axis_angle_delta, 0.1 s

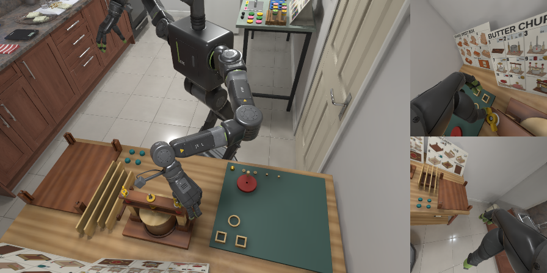R 271 -318 437, 0 0 -100, 100 0 0, 96, tips 15 -12 123, 21 106 124, 4 106 125, -13 107 122, -28 104 102. L 507 511 248, 0 0 -100, 2 -100 0, 43, tips 14 -18 124, 24 -76 125, 6 -76 125, -10 -40 66, -22 -39 59. Base. Camera 696 861 1042, -42 -52 -74, -74 67 -4

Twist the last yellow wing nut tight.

right position: 0.0 0.0 0.0
left position: 0.7 0.0 0.1; rotation: 0.43 -0.72 0.55 0.1; gripper: 4.2; thumb: 0.3 -0.1 0.0; index: 0.0 0.0 0.0; middle: 0.0 0.0 0.0; ring: 0.0 0.0 -0.1; little: 0.0 0.0 0.0
base: 0.0 0.0 0.0
